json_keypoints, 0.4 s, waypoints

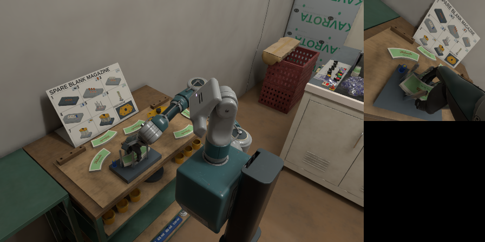R 452 -23 75, 0 -1 -100, 98 -17 0, 46, tips 16 15 124, 24 76 125, 7 78 125, -10 43 56, -22 42 50. Base. Camera -206 537 936, 47 -64 -61, -78 -62 5
{"arm": {"points": [452.2, -22.4, 195.3, 419.8, -17.6, 75.2, 485.1, -29.1, 75.4], "thumb": [16.2, 15.4, 124.2], "index": [24.1, 75.9, 125.3], "middle": [6.7, 77.6, 125.2], "ring": [-9.9, 42.8, 55.9], "little": [-21.9, 41.9, 50.5]}, "base": [0.0, 0.0, 0.000]}

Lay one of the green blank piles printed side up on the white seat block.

{"arm": {"points": [452.3, -22.8, 184.6, 427.3, -19.1, 64.4, 478.3, -28.1, 64.7], "thumb": [17.0, 27.4, 122.4], "index": [23.3, 70.8, 125.0], "middle": [6.4, 72.1, 124.0], "ring": [-10.0, 43.0, 55.8], "little": [-21.5, 41.9, 50.3]}, "base": [0.0, 0.1, 0.000]}
